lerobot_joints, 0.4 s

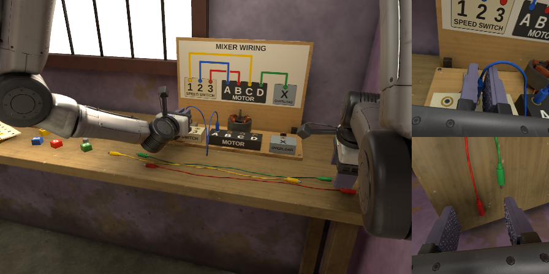R joints -29 11 -1 117 10 -72 85, 263 -265 64, 28 6 -96, 94 18 28, 60. L joints -19 17 -27 89 61 39 132, 374 205 91, 100 4 0, 4 -100 -1, 11. Torso joints 551. Base. Camera -390 -216 421, 82 37 -43, 42 -91 0
{"right_j1.pos": -28.5, "right_j2.pos": 10.8, "right_j3.pos": -1.3, "right_j4.pos": 117.3, "right_j5.pos": 10.5, "right_j6.pos": -71.9, "right_j7.pos": 85.2, "right_grip.pos": 63, "left_j1.pos": -18.7, "left_j2.pos": 16.6, "left_j3.pos": -26.8, "left_j4.pos": 89.1, "left_j5.pos": 60.8, "left_j6.pos": 38.5, "left_j7.pos": 131.8, "left_grip.pos": 11, "t1.pos": 551.4, "forward.pos": 0.0, "left.pos": 0.0, "turn_left.pos": 0.0}

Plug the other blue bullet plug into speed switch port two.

{"right_j1.pos": -28.6, "right_j2.pos": 10.8, "right_j3.pos": -1.3, "right_j4.pos": 117.4, "right_j5.pos": 10.5, "right_j6.pos": -71.9, "right_j7.pos": 85.2, "right_grip.pos": 63, "left_j1.pos": -17.9, "left_j2.pos": 16.6, "left_j3.pos": -27.8, "left_j4.pos": 86.9, "left_j5.pos": 59.9, "left_j6.pos": 39.9, "left_j7.pos": 133.4, "left_grip.pos": 0, "t1.pos": 551.4, "forward.pos": 0.0, "left.pos": 0.1, "turn_left.pos": 0.0}
